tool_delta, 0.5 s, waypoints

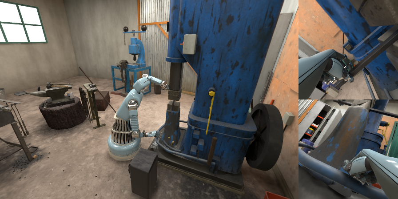R 131 1214 1524, 61 77 20, 79 -61 -8, 0, tips 42 103 98, 17 69 61, 6 63 68, -9 58 62, -22 57 57. L 377 732 1791, 16 99 2, -94 15 30, 11, tips 16 -74 127, 26 -101 128, 7 -102 127, -9 -64 58, -22 -62 51. Camera 1481, 0 40 91, 100 0 0

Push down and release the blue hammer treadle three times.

R511537455500500500500t500501499i499499500m500499501r500501501l500500500 L500500501500500500489t501488496i498507499m499507498r500500500l501500500
